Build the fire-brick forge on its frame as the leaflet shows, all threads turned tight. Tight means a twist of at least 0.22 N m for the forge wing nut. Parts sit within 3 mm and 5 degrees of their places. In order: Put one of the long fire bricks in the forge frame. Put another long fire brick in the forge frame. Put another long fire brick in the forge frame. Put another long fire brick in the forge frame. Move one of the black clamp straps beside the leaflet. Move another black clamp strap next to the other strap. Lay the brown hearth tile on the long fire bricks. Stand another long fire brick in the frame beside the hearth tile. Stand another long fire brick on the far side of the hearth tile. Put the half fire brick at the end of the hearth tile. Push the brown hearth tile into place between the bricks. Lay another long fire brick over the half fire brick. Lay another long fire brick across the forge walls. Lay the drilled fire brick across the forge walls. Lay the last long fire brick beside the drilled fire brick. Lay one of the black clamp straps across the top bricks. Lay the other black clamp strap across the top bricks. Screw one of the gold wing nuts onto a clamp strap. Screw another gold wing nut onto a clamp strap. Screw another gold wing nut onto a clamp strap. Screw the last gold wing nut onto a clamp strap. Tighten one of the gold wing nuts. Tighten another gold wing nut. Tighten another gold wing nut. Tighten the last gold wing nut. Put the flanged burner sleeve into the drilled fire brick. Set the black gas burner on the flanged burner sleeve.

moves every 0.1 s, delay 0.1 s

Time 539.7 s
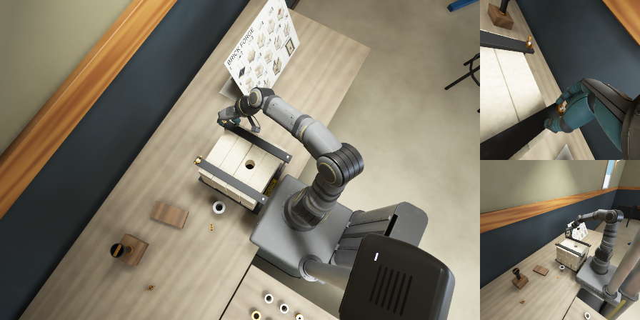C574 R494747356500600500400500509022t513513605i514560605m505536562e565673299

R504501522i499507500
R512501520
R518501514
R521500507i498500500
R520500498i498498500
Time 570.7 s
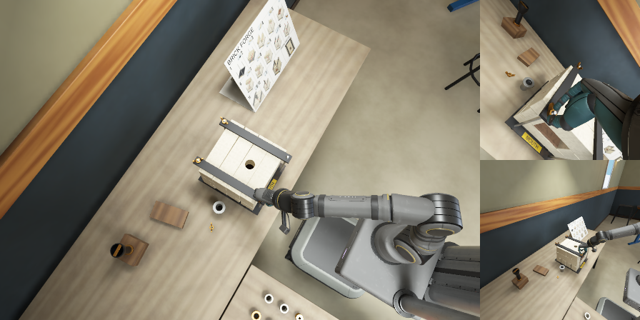C574 R523746288502600502412501548006t512521604i515543601m506536562e619676269

R493503498
R496503500t500499500i500517499
R503492500t500496500i501483501
R504484501i501476502
R499474499i500483500
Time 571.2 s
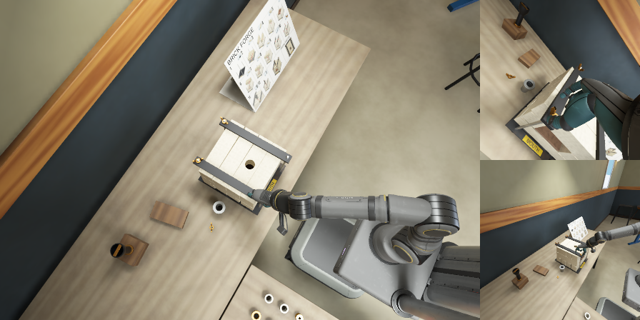C574 R521746287501600502412500548024t512519604i512575605m506536562e619676268

R494465496i500492500
R482470487499499500500
R466484478499498501500
R454506472498497501500
R447524472499496501500
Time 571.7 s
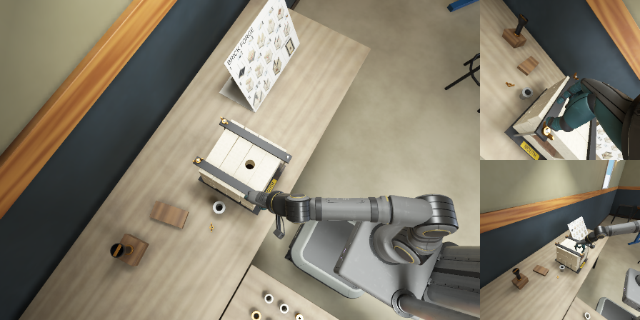C574 R515736283501600501412500547020t512517604i512563605m506536562e618676268

R447537476499495500500
R449545480500495500500
R451550483500495501500
R452552484500495501500
R455555486500495501500
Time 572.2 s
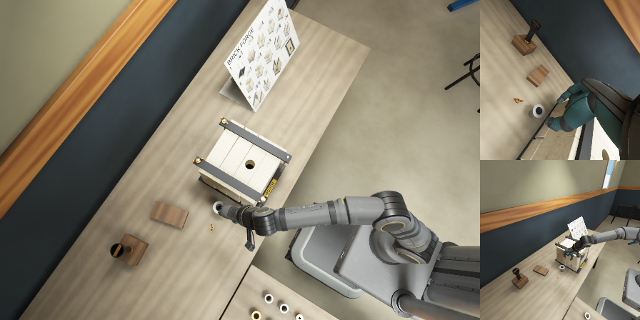C574 R495752274501600500409501541020t512517604i512563605m506536562e598689272

R457557488500495501500
R463561490500495501500
R468564491500495501500
R476566494
R484567496500497501500
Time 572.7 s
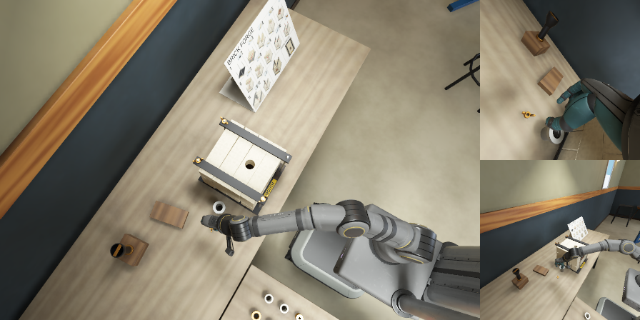C574 R479775269501600500406501535020t512517604i512563605m506536562e582709269

R490562498e487544496
R495553500
R497537500500499501500
R499521501
hold
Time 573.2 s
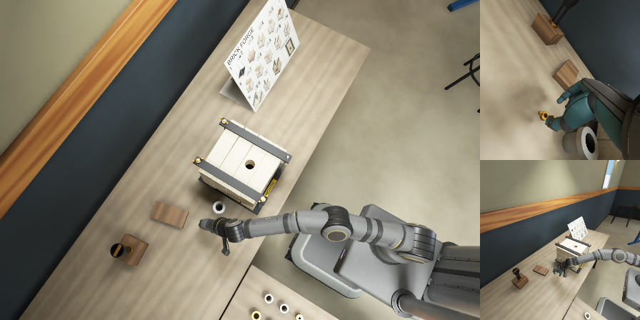C574 R475796268501600500406501533020t512517604i512563605m506536562e576726267

hold
hold
R501501501
R503506501
R505512501
R505515501
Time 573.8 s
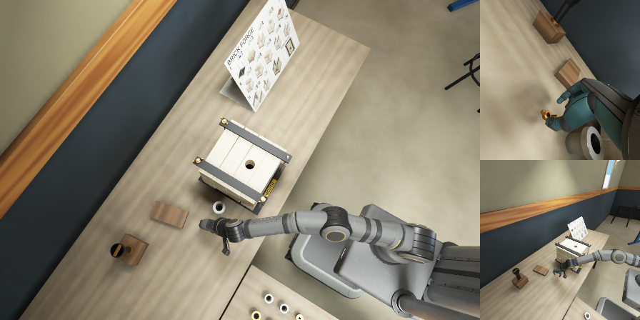C574 R475798268500600500405500533020t512517604i512563605m506536562e576728267

R504515501
R502510501
hold
hold
hold
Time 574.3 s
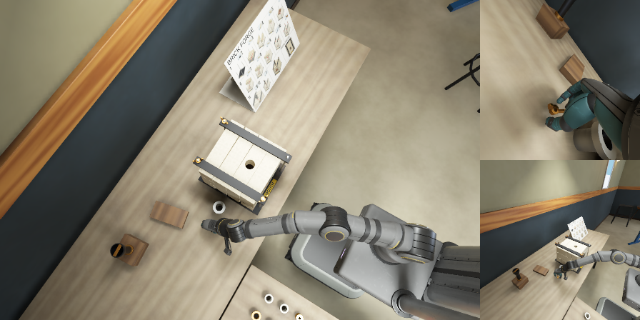C574 R476804268500600500405500533020t512517604i512563605m506536562e575729267

Rt500501500i500497500
Rt500503500i500495500
Rt500504500
Rt500504500i500495500
Rt500504500i500495500
Rt500504500i500495500
Rt500504500i500495500
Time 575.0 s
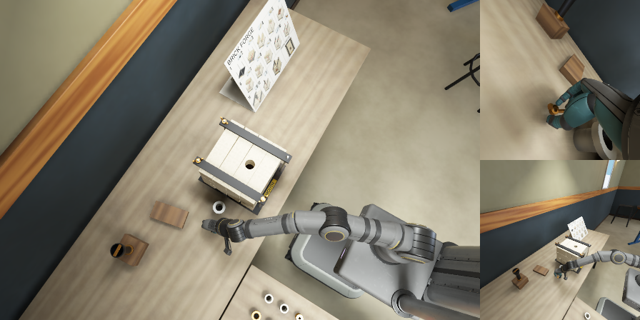C574 R476803268500600500405500533013t513521604i512557605m506536562e575729267

Rt500504500i501495500
Rt500504500i501494500
Rt500504500i501494500
Rt500502499i500496498
Rt501507498i501493497m500500498
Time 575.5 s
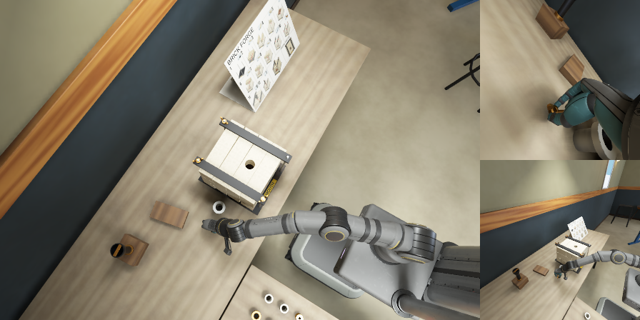C574 R476803268500600500405500533006t513525605i513552606m506536562e575729267

Rt501511497i502490496m500500497
Rt501511497
Rt501511497i502490497m500500497
hold
Rm500500497
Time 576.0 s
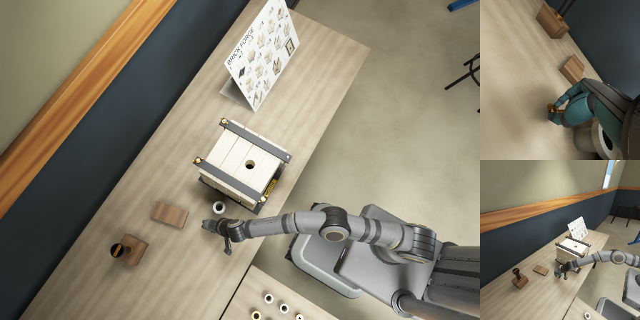C574 R476804268500600500405500533005t513526604i514550605m506537559e575729267

hold
hold
R500489500m500500498
R500477500
R500458501
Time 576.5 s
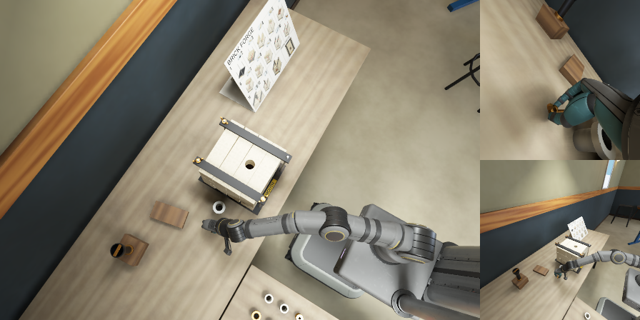C574 R476802268500600500405500533005t513526604i514550605m506537555e576729267

R501444501m500501498
R501432501
R501427500
R502424502
R504424503
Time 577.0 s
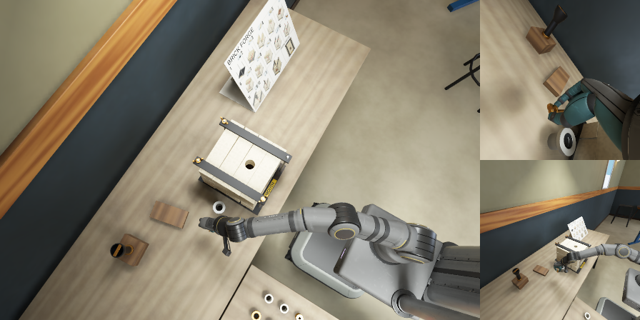C574 R476779268500600500405500533005t513526604i514550605m506538553e578717268

R510426508500502500500
R518429515500504500500e519466509
R529437524500506500500
R539445532500507500500
R547457539500509499500
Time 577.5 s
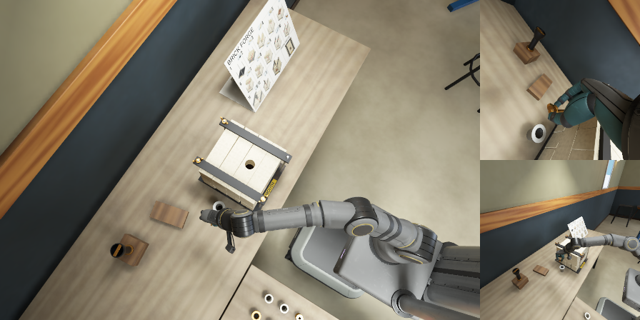C574 R482751273499600500407500537005t513526604i514550605m506538553e585704270

R552467543500510499500t502511497
R556478546500511499500
R558485548500511499500
R559491549500512500500
R559495550500512500500
